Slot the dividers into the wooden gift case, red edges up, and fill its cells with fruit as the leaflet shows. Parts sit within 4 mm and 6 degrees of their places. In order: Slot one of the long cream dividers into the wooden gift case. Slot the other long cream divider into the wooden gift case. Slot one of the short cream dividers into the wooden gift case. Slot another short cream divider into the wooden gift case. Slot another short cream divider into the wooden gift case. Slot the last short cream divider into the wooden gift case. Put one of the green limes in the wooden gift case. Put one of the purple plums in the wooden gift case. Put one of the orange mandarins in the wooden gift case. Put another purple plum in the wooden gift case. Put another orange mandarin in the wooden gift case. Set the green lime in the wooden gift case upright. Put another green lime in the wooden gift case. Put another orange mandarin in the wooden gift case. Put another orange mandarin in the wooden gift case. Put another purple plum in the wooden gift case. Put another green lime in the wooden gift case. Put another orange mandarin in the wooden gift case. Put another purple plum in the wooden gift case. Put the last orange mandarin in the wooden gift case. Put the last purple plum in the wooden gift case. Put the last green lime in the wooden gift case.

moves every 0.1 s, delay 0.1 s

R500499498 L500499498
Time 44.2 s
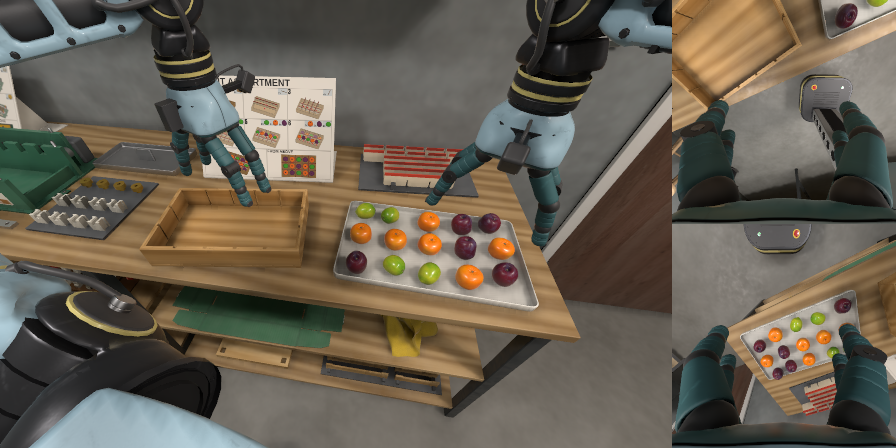C545 R550557323500600500416500555112t519434631i519566631m481566631r481434631e575504250 L458558341500600500584500445112t519566631i519434631m481434631r481566631e400516293 E534545

B500500501
B500499505
B501497511
B501495518
R501500498 B501493523
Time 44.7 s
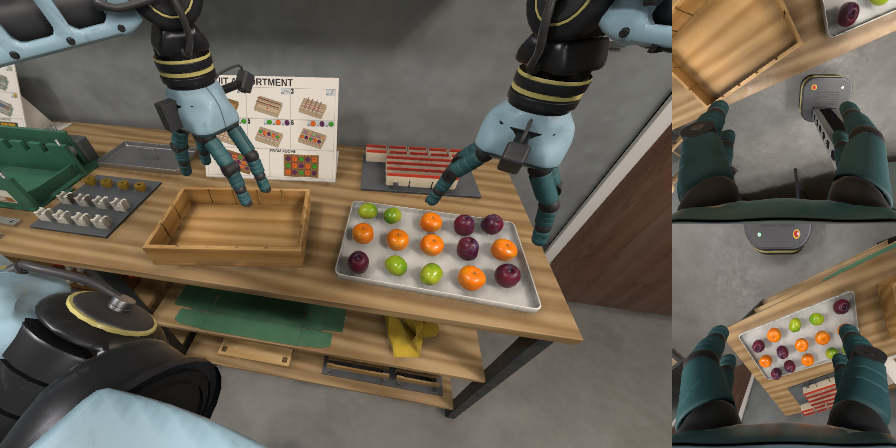C545 R550557323500600500416500555112t519434631i519566631m481566631r481434631e575504251 L458558341500600500584500445112t519566631i519434631m481434631r481566631e400516292 E534545

B501492528
B502491534
B503489539
B503488544
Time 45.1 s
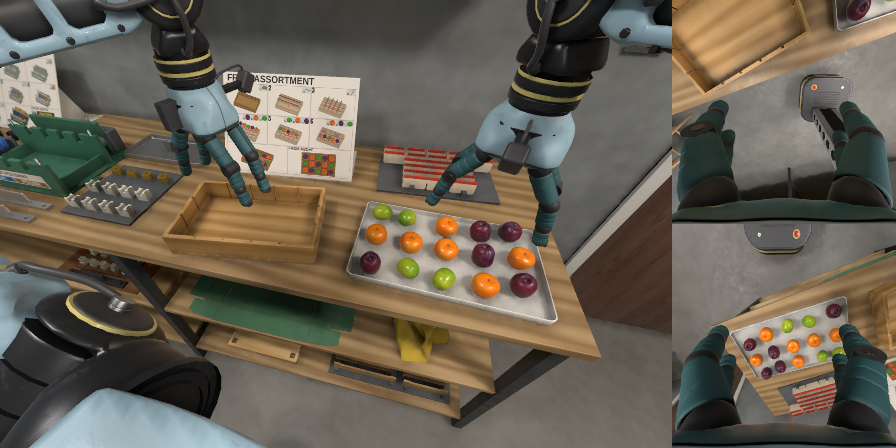C545 R550557323500600500416500555112t519434631i519566631m481566631r481434631e575504252 L458558341500600500584500445112t519566631i519434631m481434631r481566631e399516292 E534545

B503487549
B503485554
B504484558
B504483563
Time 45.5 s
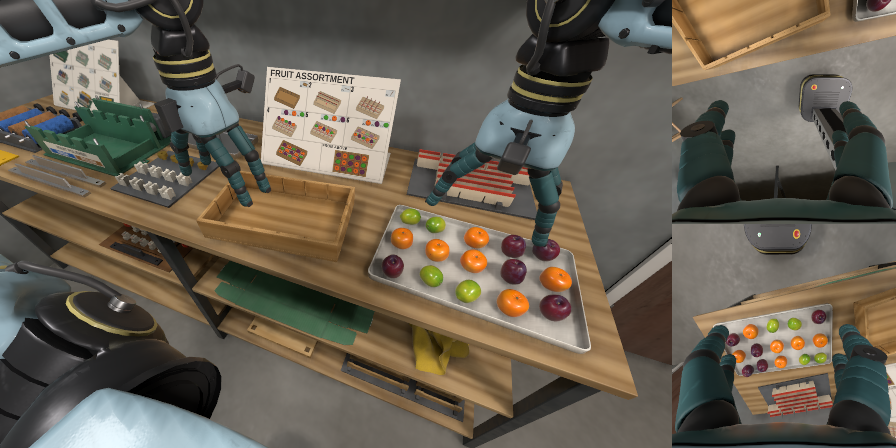C545 R550557323500600500416500555112t519434631i519566631m481566631r481434631e576504252 L458558341500600500584500445112t519566631i519434631m481434631r481566631e399516291 E534545

B504482567
B505480570
B505480573
B505479577
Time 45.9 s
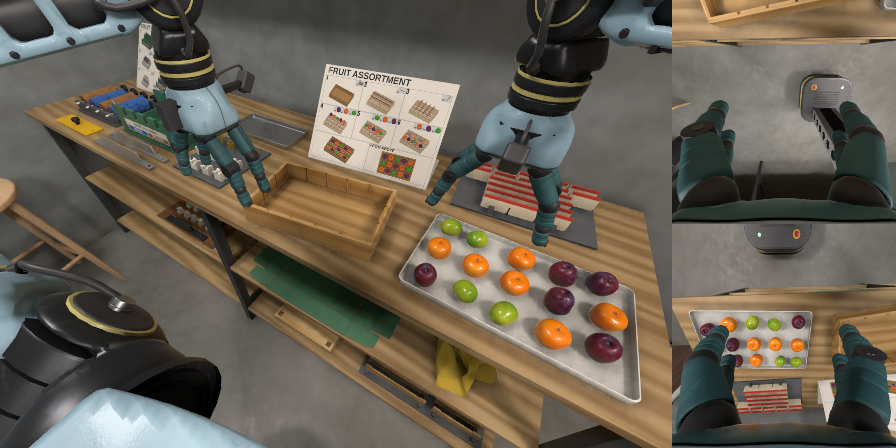C545 R550557323500600500416500555112t519434631i519566631m481566631r481434631e576504252 L458558341500600500584500445112t519566631i519434631m481434631r481566631e399516290 E534545

B505478580
B506478582
B506477584
B506477586
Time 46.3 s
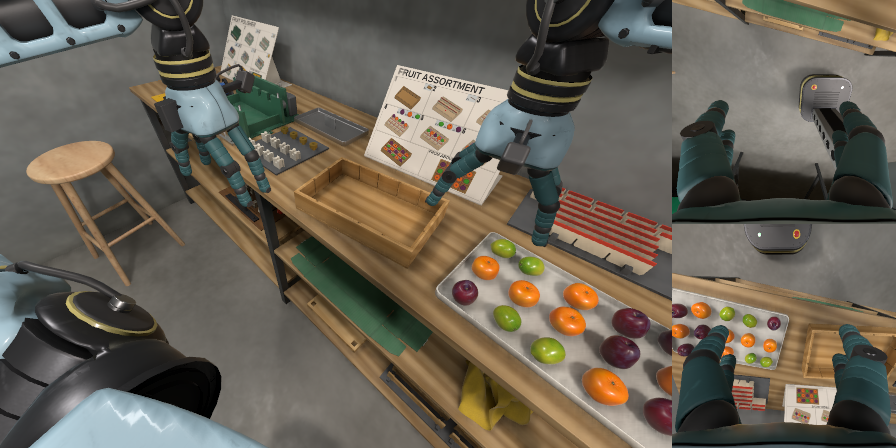C545 R550557323500600500416500555112t519434631i519566631m481566631r481434631e576504253 L458558341500600500584500445112t519566631i519434631m481434631r481566631e399516290 E534545

B506476587
B507476588
B507476589
B506476589
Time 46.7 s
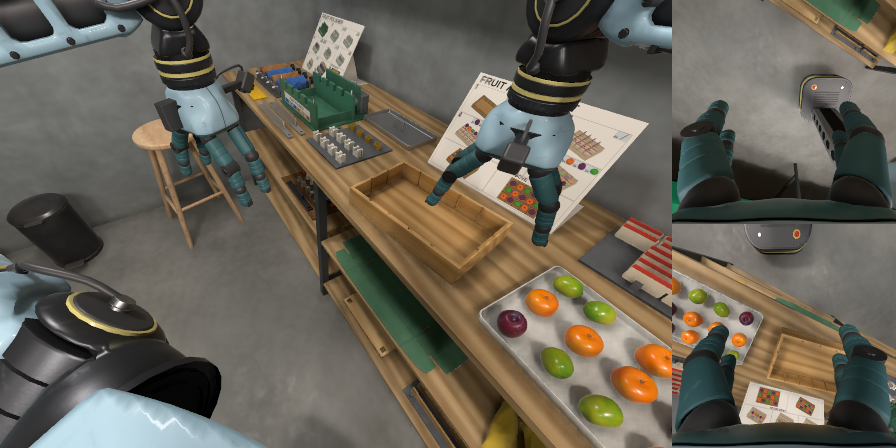C545 R550557323500600500416500555112t519434631i519566631m481566631r481434631e576504253 L458558341500600500584500445112t519566631i519434631m481434631r481566631e399516290 E534545

B506476588
B506476588
B506476587
B506477586
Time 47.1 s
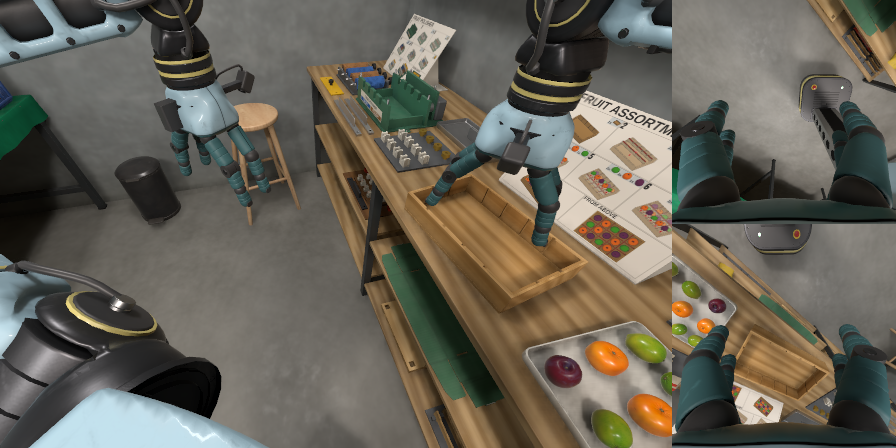C545 R550557323500600500416500555112t519434631i519566631m481566631r481434631e575504253 L458558341500600500584500445112t519566631i519434631m481434631r481566631e399516290 E534545

B506477584
B506478582
B506478580
B506479577
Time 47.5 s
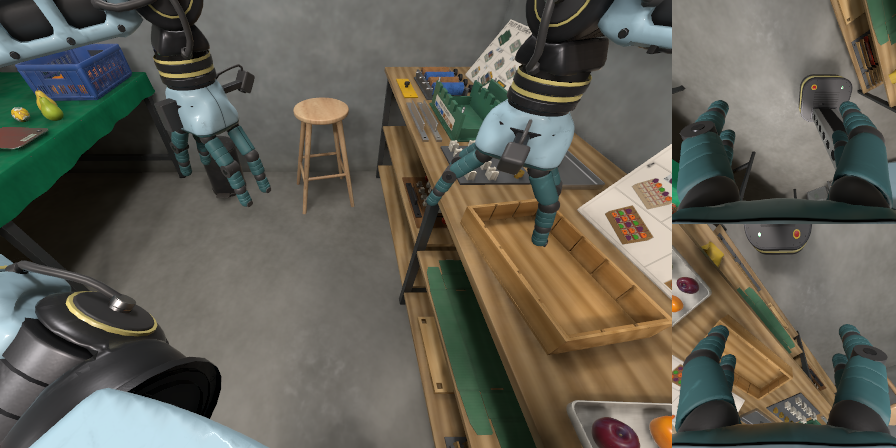C545 R550557323500600500416500555112t519434631i519566631m481566631r481434631e575504253 L458558341500600500584500445112t519566631i519434631m481434631r481566631e399516290 E534545

B505480574
B505481571
B504482567
B504483563
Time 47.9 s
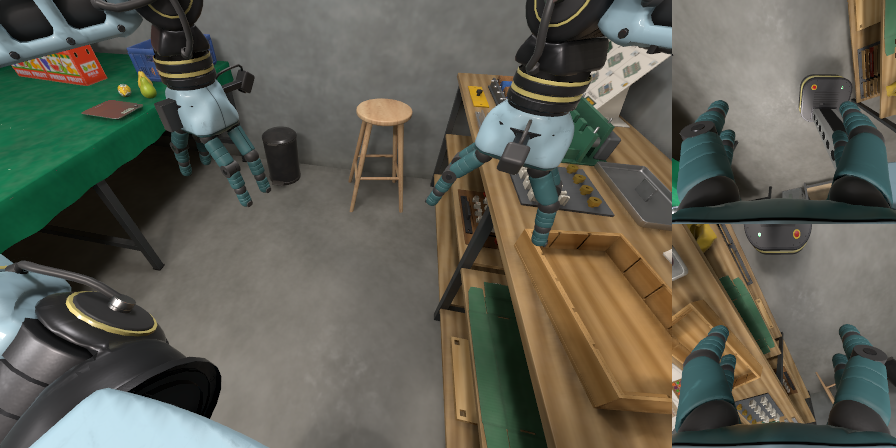C545 R550557323500600500416500555112t519434631i519566631m481566631r481434631e575504252 L458558341500600500584500445112t519566631i519434631m481434631r481566631e399516291 E534545

B504484559
B504485554
B503486549
B502487545
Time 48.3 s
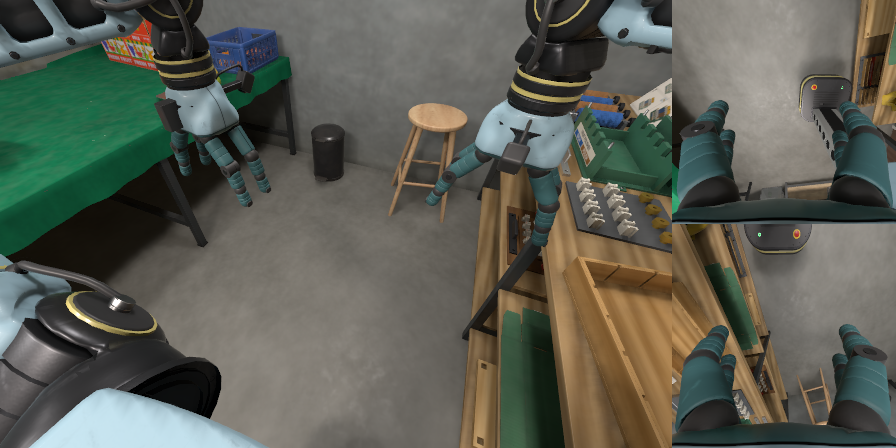C545 R550557323500600500416500555112t519434631i519566631m481566631r481434631e575504252 L458558341500600500584500445112t519566631i519434631m481434631r481566631e399516291 E534545

B502489540
B502491534
B502492529
B501494523
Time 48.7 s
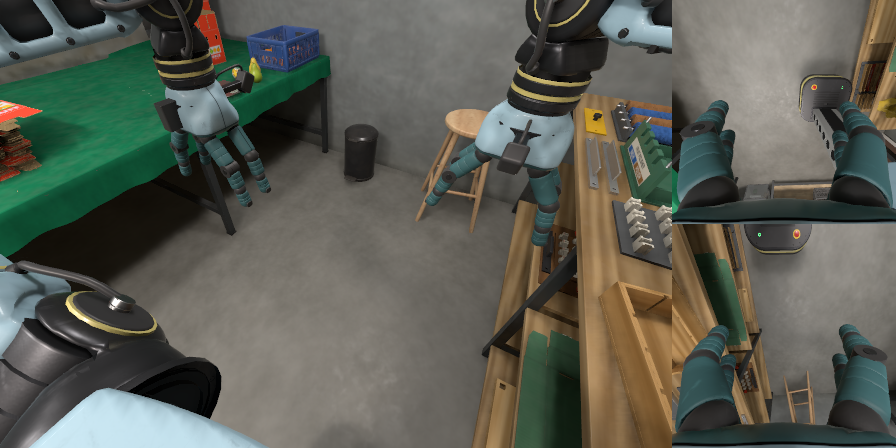C545 R550557323500600500416500555112t519434631i519566631m481566631r481434631e575504251 L458558341500600500584500445112t519566631i519434631m481434631r481566631e399516292 E534545

B501495517
B501497512
hold
hold
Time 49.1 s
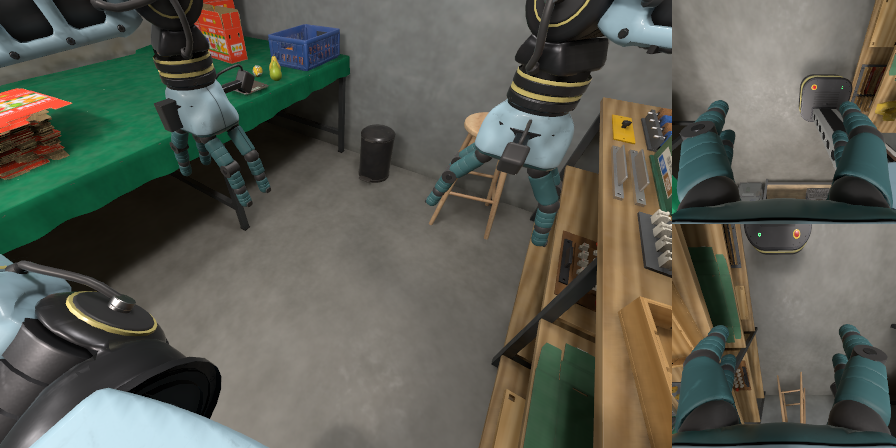C545 R550557323500600500416500555112t519434631i519566631m481566631r481434631e575504251 L458558341500600500584500445112t519566631i519434631m481434631r481566631e400516293 E534545

hold
E493499
E475498
E447496
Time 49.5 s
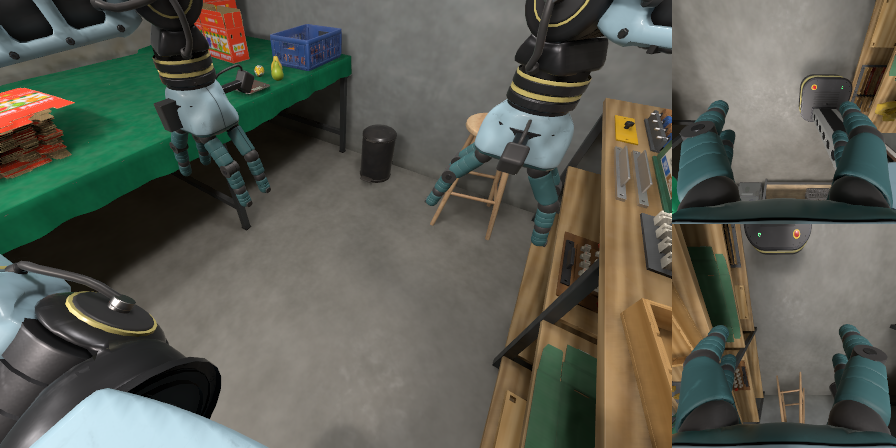C545 R548557323500600500416500554112t519434631i519566631m481566631r481434631e575504251 L456558341500600500584500446112t519566631i519434631m481434631r481566631e399516292 E533545

E416494
E387492
E363491
E345489
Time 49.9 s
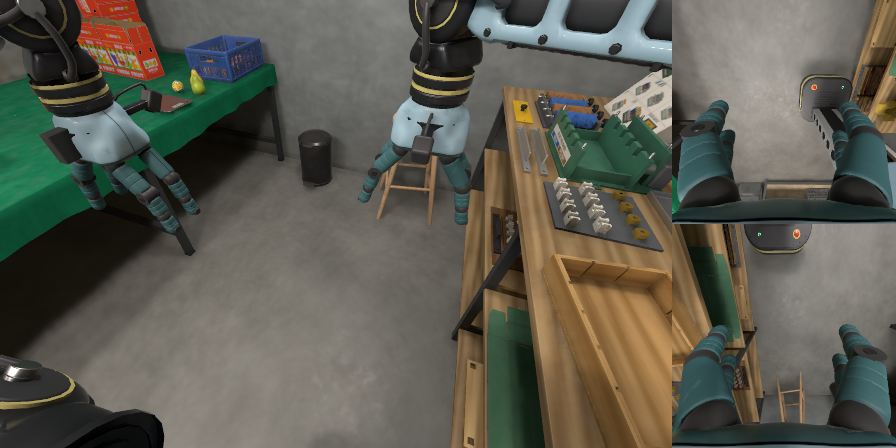C543 R506558334500600500401500514112t519434631i519566631m481566631r481434631e560505280 L415559311500600500599500486112t519566631i519434631m481434631r481566631e384517243 E508543

E335488
E332488
E339489
E352490
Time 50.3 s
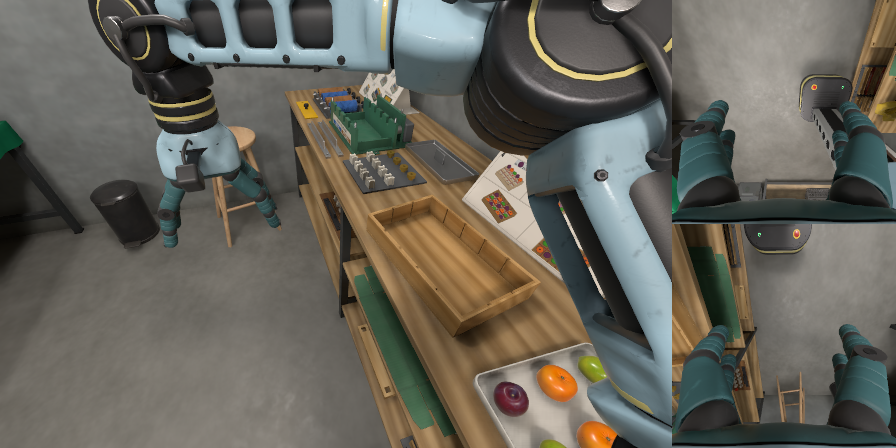C540 R446559318500600500411500454112t519434631i519566631m481566631r481434631e522506305 L385560246500600500589500546112t519566631i519434631m481434631r481566631e399518172 E473540

E374491
E401493
E433495
hold
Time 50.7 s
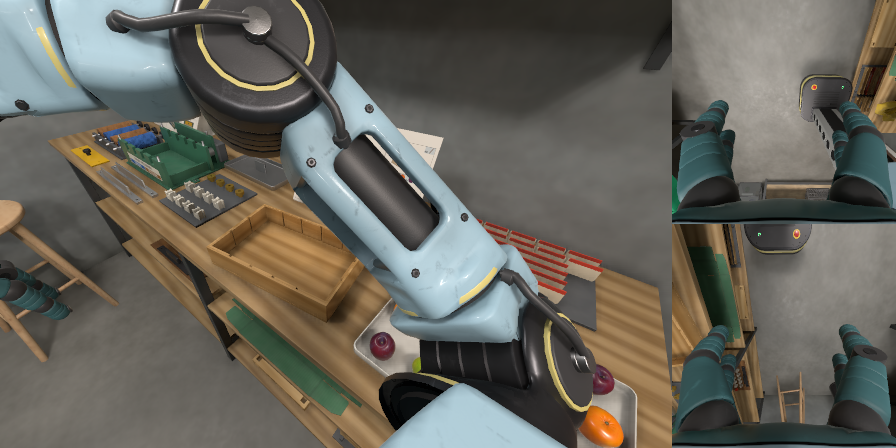C538 R410559278500600500447500415112t519434631i519566631m481566631r481434631e482506305 L393560185500600500553500585112t519566631i519434631m481434631r481566631e442518128 E443538

hold
hold
hold
hold
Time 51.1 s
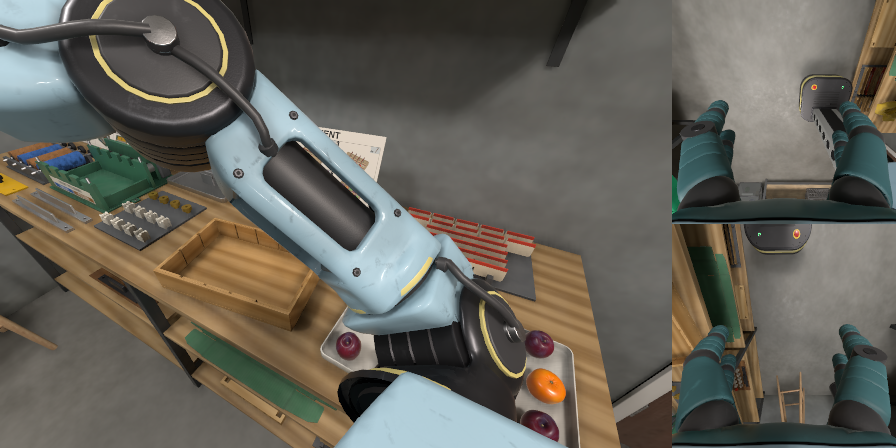C538 R406559269500600500454500411112t519434631i519566631m481566631r481434631e475507303 L398561176500600500546500589112t519566631i519434631m481434631r481566631e452519124 E438538

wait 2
R512503510t500511500i500490500m500490500r500510500
R523507520t500512500i500488500m500488500r500512500
R536512533501500500500t500511500i500489500m500489500r500511500
R546515542t500510499i500490499m500490499r500510499
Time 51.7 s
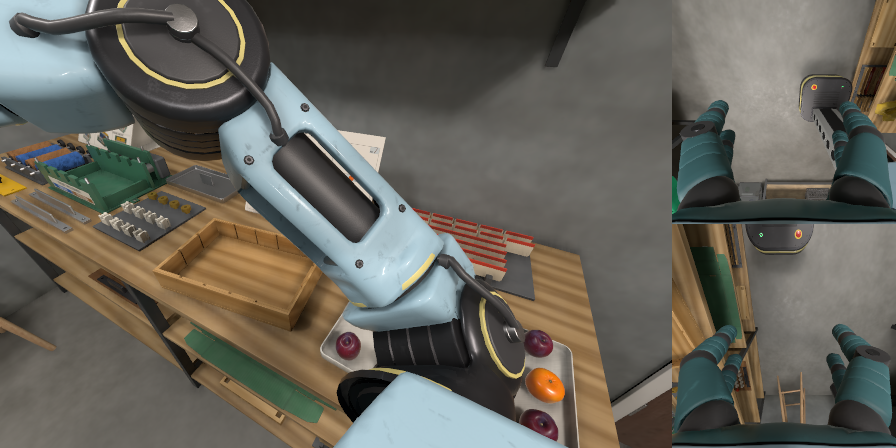C538 R411561274500600500454500411093t519446631i519555632m481555632r481445632e480505309 L398561176500600500546500589112t519566631i519434631m481434631r481566631e452519124 E438538

R551518548501499499500t500511500i500489500m500489500r500511500
R554519550t500511500i500489500m500489500r500511500
R555520551t500512500i500489500m500489500r500511500
R556520551501499498500t500512500i500489500m500489500r500511500
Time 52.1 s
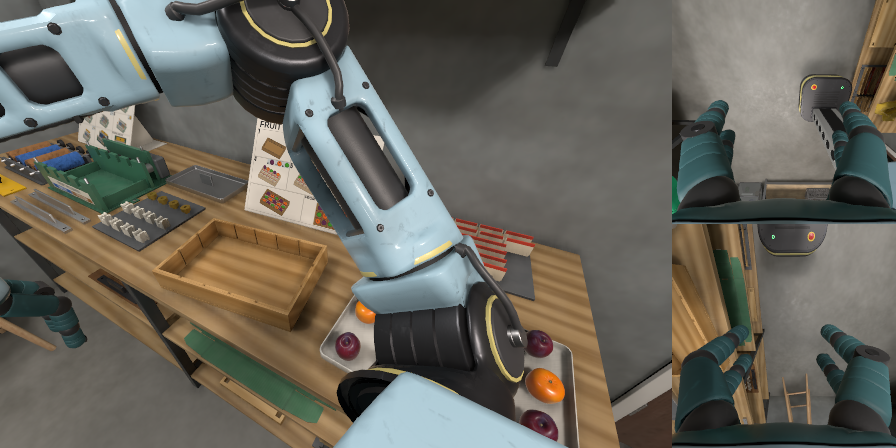C538 R426567289500600501455501411068t519459631i519543631m481543631r481457631e494503323 L398561176500600500546500589112t519566631i519434631m481434631r481566631e451519123 E438538

R556520550t500512500i500489500m500489500r500511500
R556520550t500512500i500489500m500489500r500511500
R556520550502500498500t500512500i500488500m500488500r500512500e553531543
R555520551t500513500i500488500m500488500r500512500e554543544
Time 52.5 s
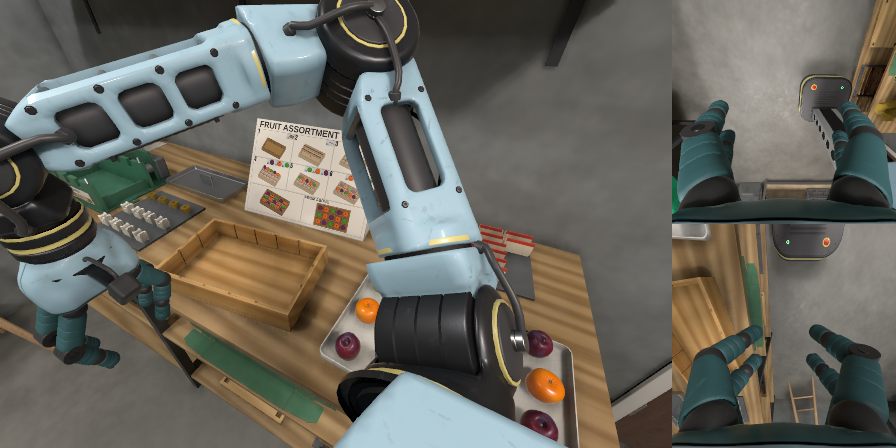C538 R443573305500600502456502410041t519474631i519531632m481531632r481469632e511508337 L397561176500600500546500589112t519566631i519434631m481434631r481566631e451519123 E438538

R555520551502500498500t500512500i500487500m500487500r500513500e555555542
R555520551t500506500i500487500m500487500r500513500e557561535
R555520551502499499500t500504500i500494500m500494500r500506500e559565526
R555520551i500494500m500494500r500506500
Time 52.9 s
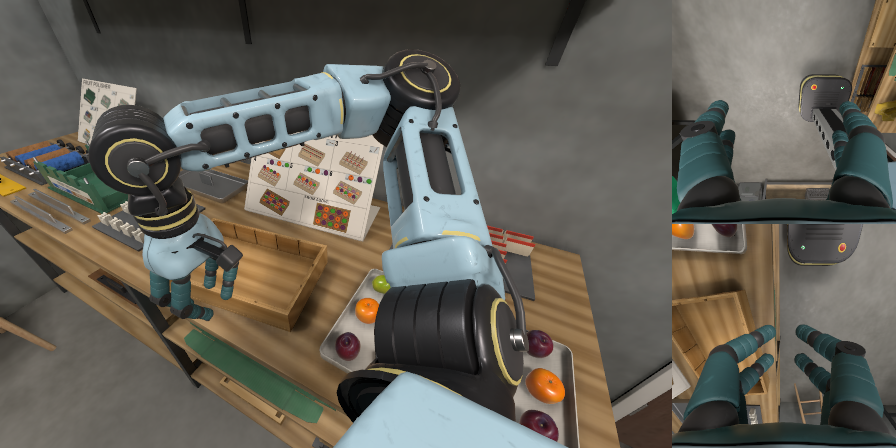C538 R459579320501600503456503410017t519484631i519517632m481517632r481483632e529526349 L397560176500600500546500589112t519566631i519434631m481434631r481566631e451519123 E438538

R555520551502499498500t500506498i500493497m500493497r500507497
R555521551502500498500t500501499i500498499m500498499r500502499
R555521551503500498500i500499500m500499500r500501500
R555521551t500498501e549561482
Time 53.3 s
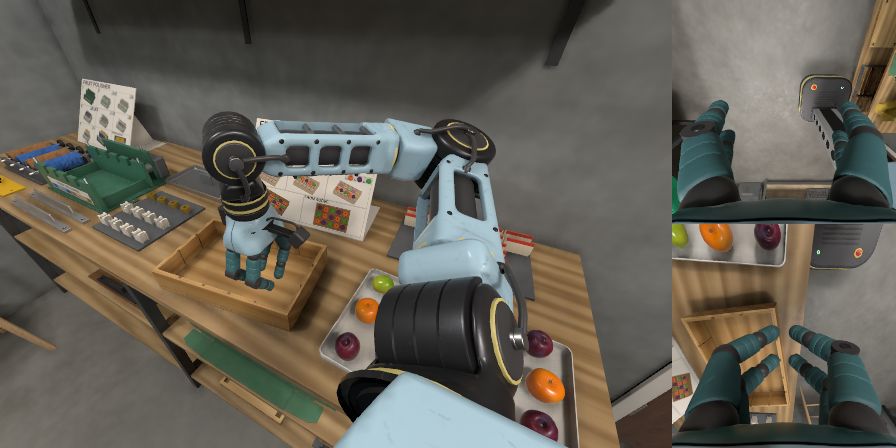C538 R475585336501600503457503410010t519487630i519514630m481514630r481486630e548547350 L397560176500600500546500589112t519566631i519434631m481434631r481566631e451519123 E438538

R556521550e549550474
R557521551502500497500e547536470
R558520551503500497500e543521468
R558519551e542510467
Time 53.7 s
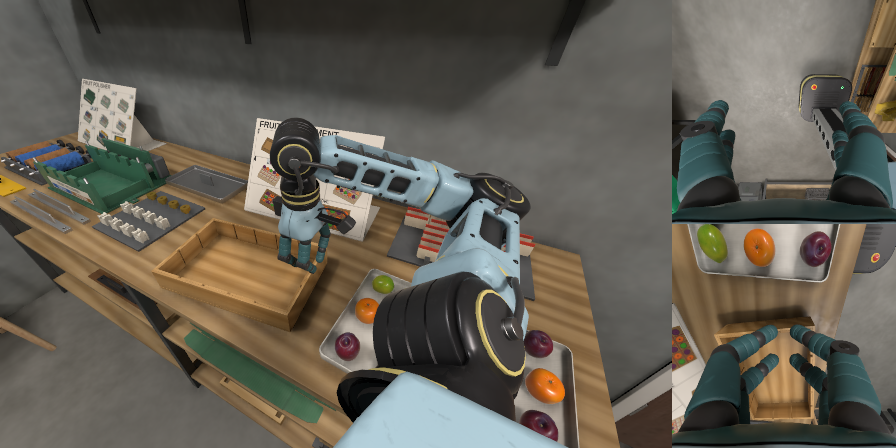C538 R491592352501600504458504410012t519486631i519514631m481514631r481486631e562562341 L397561176500600500546500589112t519566631i519434631m481434631r481566631e451519123 E438538

R558518550e540499467
R559517549503500498500e536491468
R561516548e531484470
R563514547503500498500
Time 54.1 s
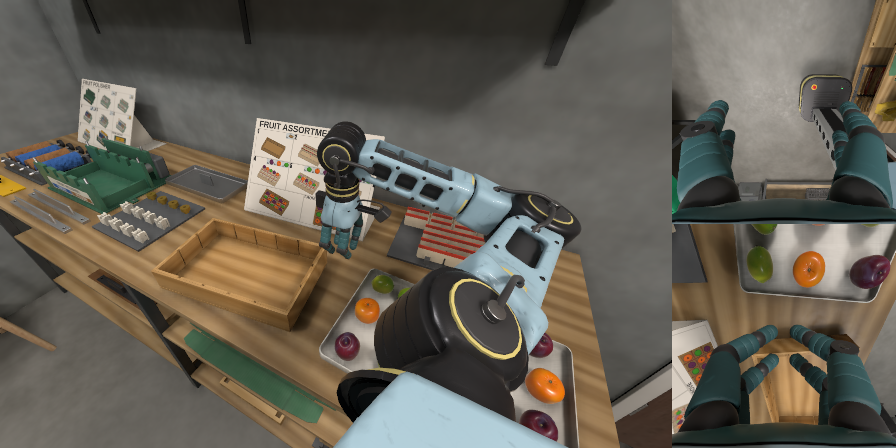C538 R508598367502600506458506410012t519486631i519514631m481514631r481486631e574561332 L397560176500600500546500589112t519566631i519434631m481434631r481566631e451519123 E438538

R565512545503500498500
R566510543503500498500
R567508540e514501480
R568507538502500498500e511503483
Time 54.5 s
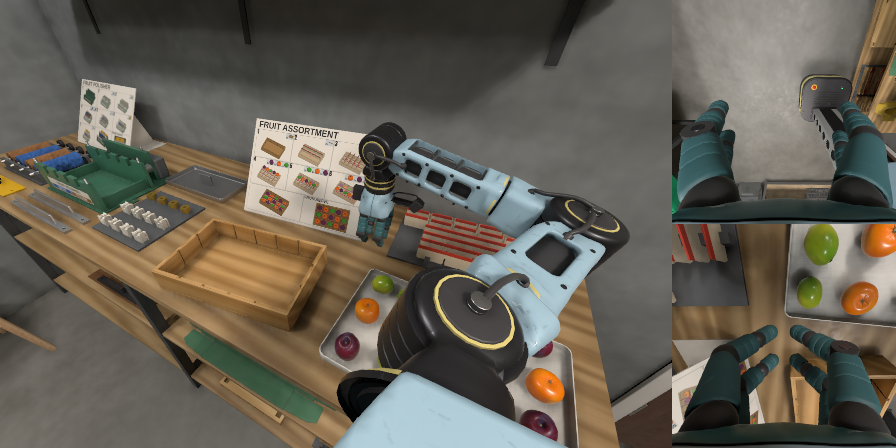C538 R527601381503600508458508410012t519486631i519514631m481514631r481486631e580559324 L397560176500600500546500589112t519566631i519434631m481434631r481566631e451519123 E438538

R569506536502499498500e508502487
R571505534e507499489
R572503532e505498492
R572501530502500499500e504498493
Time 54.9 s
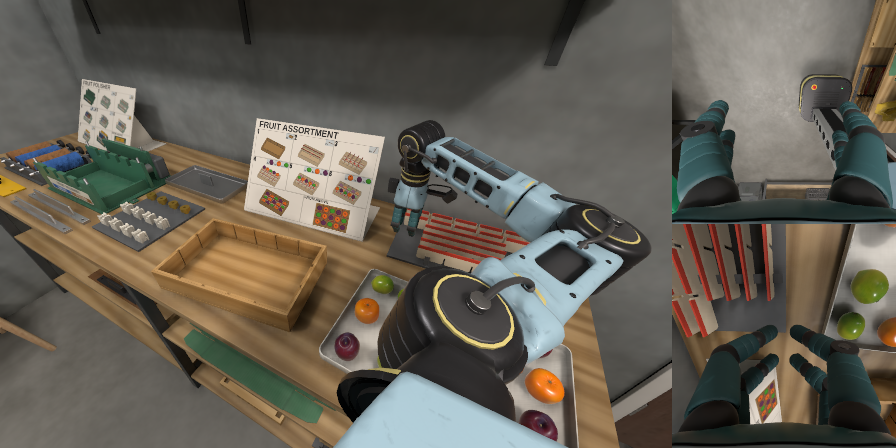C538 R548603392503600508459509409012t519486631i519514631m481514631r481486631e582559321 L397560176500600500546500589112t519566631i519434631m481434631r481566631e451519123 E438538

R573500529503500498500e501499499
R573500528
R573500528
R572500528502500498500
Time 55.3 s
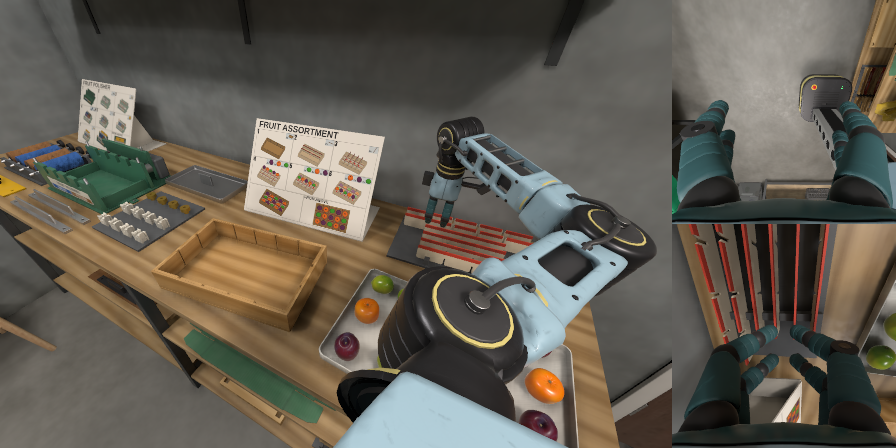C538 R570603401504599510459511409012t519486631i519514631m481514631r481486631e582558321 L397560176500600500546500589112t519566631i519434631m481434631r481566631e450519123 E438538

R567506527
R560513525502499498500
R546519520
R533521515
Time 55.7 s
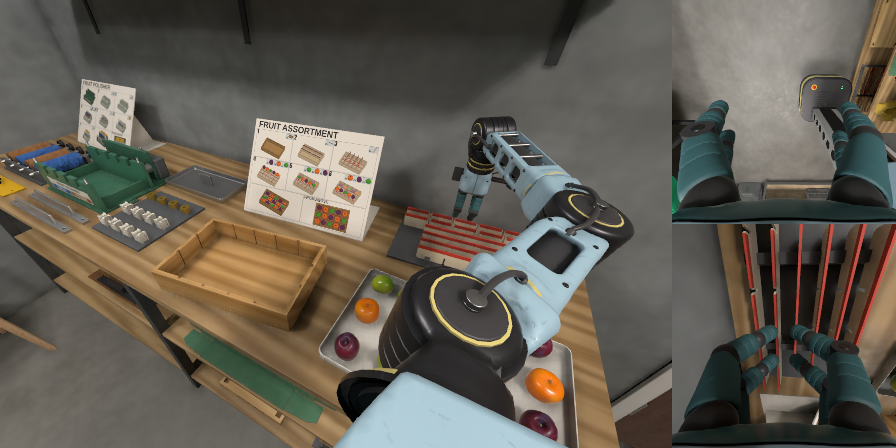C538 R589607409504599511460511409012t519486631i519514631m481514631r481486631e577556328 L397560176500600500546500589112t519566631i519434631m481434631r481566631e450519123 E438538

R519515510
R510508505
hold
hold
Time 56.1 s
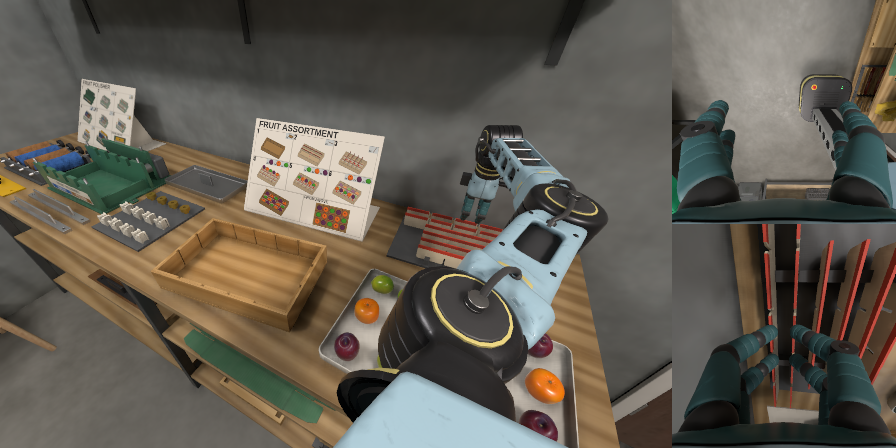C538 R593611412505599511460512409012t519486631i519514631m481514631r481486631e575557331 L397560176500600500546500589112t519566631i519434631m481434631r481566631e450519123 E438538

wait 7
R499499499
hold
hold
hold
R497507496500501500500
R494515492e506511491
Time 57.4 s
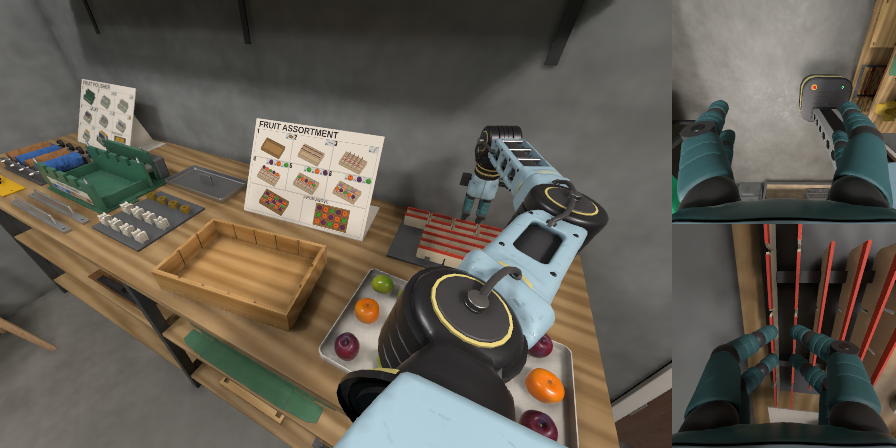C538 R593611412505599512460513409012t519486631i519514631m481514631r481486631e575557330 L397560176500600500546500589112t519566631i519434631m481434631r481566631e450519123 E438538

R494521492e506512490
R495522493
R497521496
R498518497
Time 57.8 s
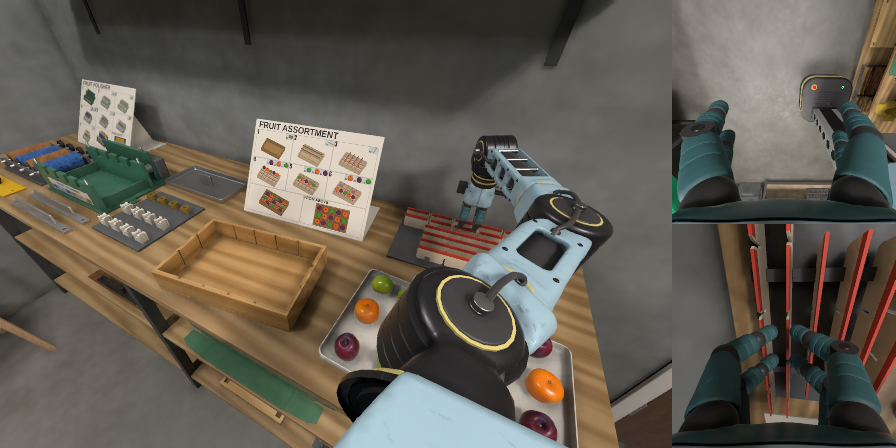C538 R592617410506599512459513410012t519486631i519514631m481514631r481486631e577560328 L397560176500600500546500589112t519566631i519434631m481434631r481566631e450519123 E438538

R499512499
R500507499
hold
Rt500505500i500495500m500495500r500505500
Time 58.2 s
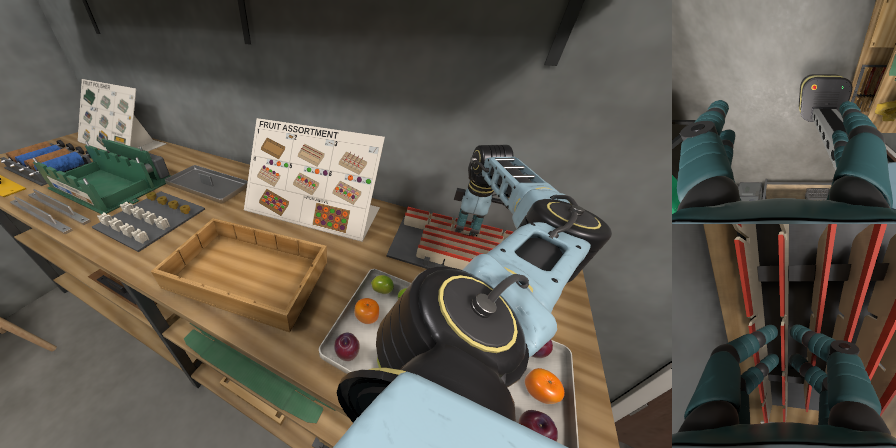C538 R591621410506599511459513410012t519486631i519514631m481514631r481486631e577561328 L397560176500600500546500589112t519566631i519434631m481434631r481566631e450519123 E438538

hold
Rt500505500i500495500m500495500r500505500
Rt500505500i500495500m500495500r500505500
Rt500505500i500495500m500495500r500505500
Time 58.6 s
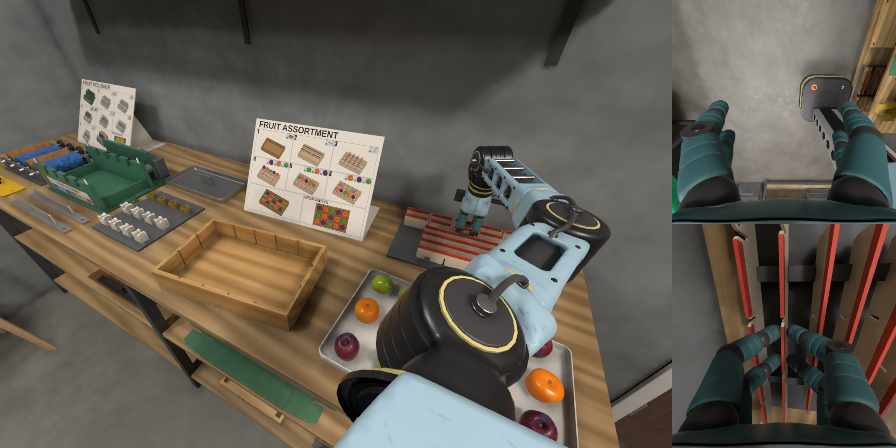C538 R591621410505599512459513410002t519491631i519509631m481509631r481491631e577561328 L397560176500600500546500589112t519566631i519434631m481434631r481566631e450519123 E438538

Rt500504498i500493497m500494497r500506497
Rt500512493i500481489m500481489r500518489
Rt500519488i500470480m500470480r500529481
Rt500521487i500469478m500469478r500531478
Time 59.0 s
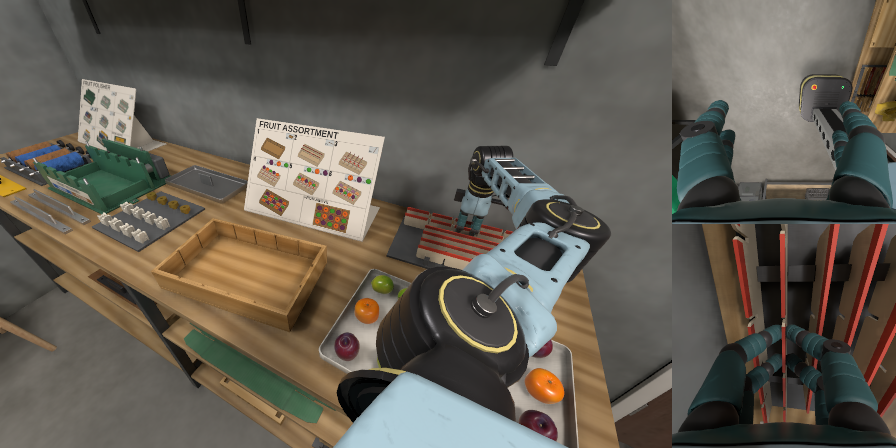C538 R591621410505599511459513410000t519493630i519507631m481507630r481493630e577561328 L397560176500600500546500589112t519566631i519434631m481434631r481566631e450519123 E438538

Rm500470479r500530479
hold
R500497499
R500489499
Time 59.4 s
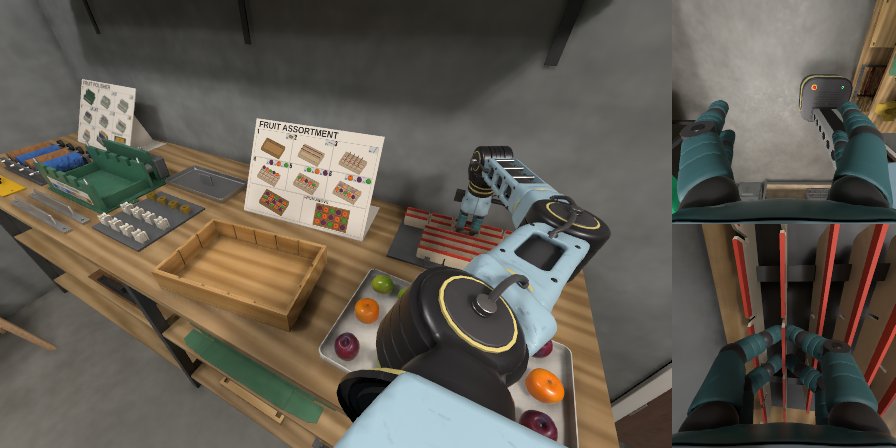C538 R591621410505599511459513409000t519494630i519506630m481506630r481494630e577561328 L397560176500600500546500589112t519566631i519434631m481434631r481566631e450519123 E438538

R500478499
R500464499
R498454499
R490449494e505489496
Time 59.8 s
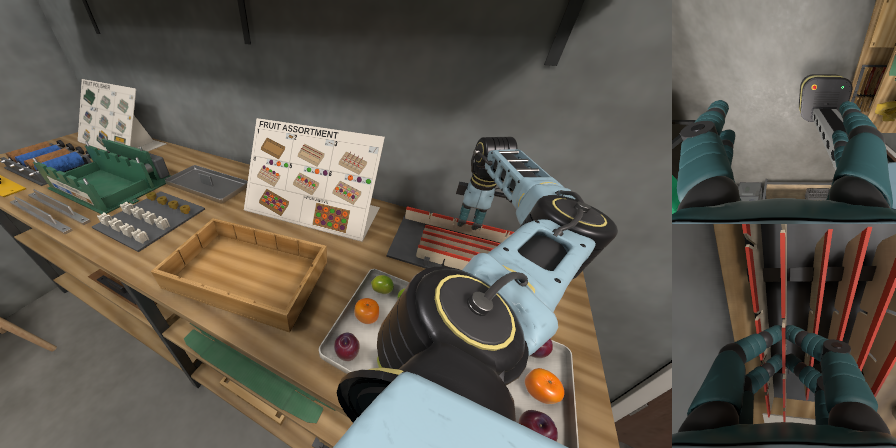C538 R591612410505599512459513410000t519494630i519506630m481506630r481494630e577558327 L397560176500600500546500589112t519566631i519434631m481434631r481566631e450519123 E438538

R479452489500500501500e508492491
R462465480e513498482
R449479472499499501500e515502477
R439491467498499501500e513505479
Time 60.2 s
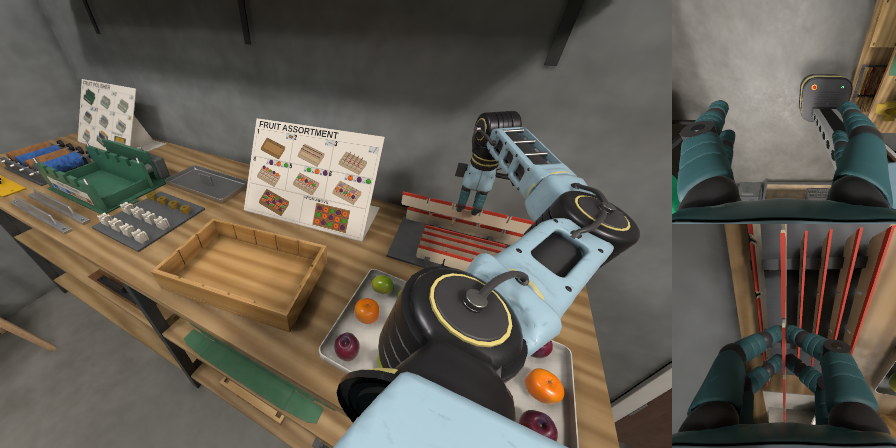C538 R582600405505599512459513410000t519494630i519506630m481506630r481494630e581556323 L397560176500600500546500589112t519566631i519434631m481434631r481566631e450519123 E438538

R434497464497499501500e511505480
R432499463497499501500e507507486
R432500463497498501500
R432501463497498502500
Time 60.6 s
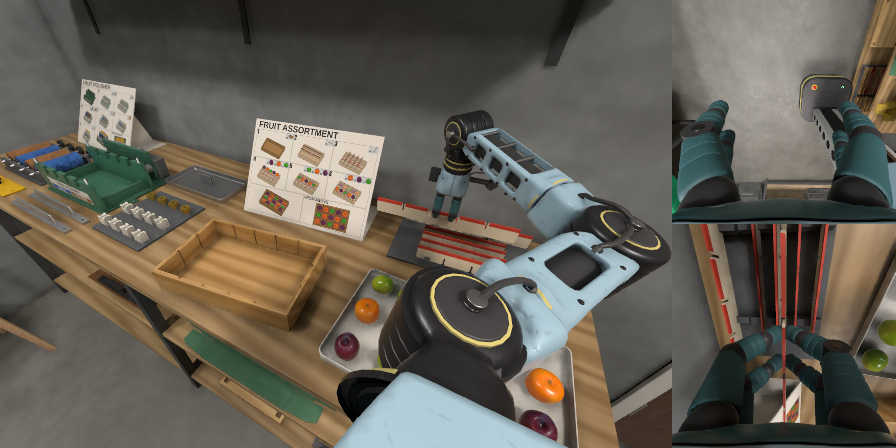C538 R562599395505599511460512409000t519494630i519506630m481506630r481494630e584558318 L397560176500600500546500589112t519566631i519434631m481434631r481566631e450519123 E438538

R431501464497498502500
R430501466e496503507
R429501469497499502500e491504515
R428501472497498502500
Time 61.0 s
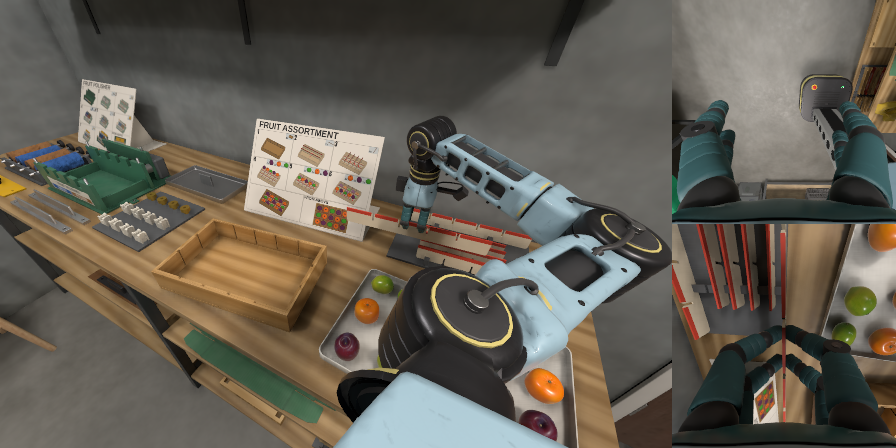C538 R541600384504600509462510408000t519494630i519506630m481506630r481494630e583559319 L397561176500600500546500589112t519566631i519434631m481434631r481566631e450519123 E438538

R427500475497498502500
R426500478497498502500
R425500480
R424501483498499502500e465493541
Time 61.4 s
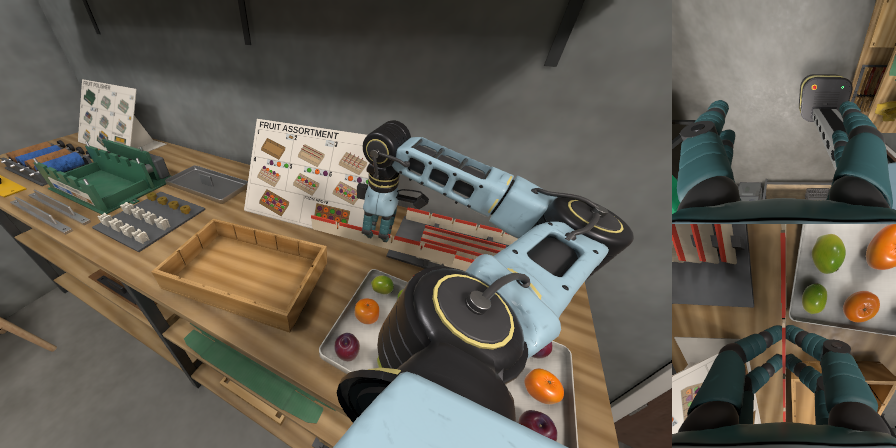C538 R519600377503600507463507407000t519494630i519506630m481506630r481494630e577558328 L397561176500600500546500589112t519566631i519434631m481434631r481566631e451519123 E438538

R424501486498499502500e461493541
R424501489498498502500e454492542
R424500492498498502500
R424500494
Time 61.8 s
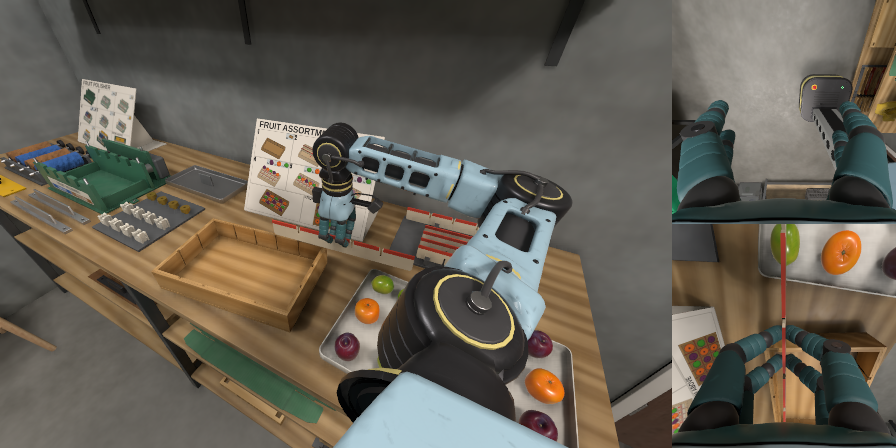C538 R496600374502600504464505407000t519494630i519506630m481506630r481494630e564555341 L397560176500600500546500589112t519566631i519434631m481434631r481566631e451519123 E438538

R423500496498499501500
R423500496498499501500
R423500497498499502500
R423500497499498502500
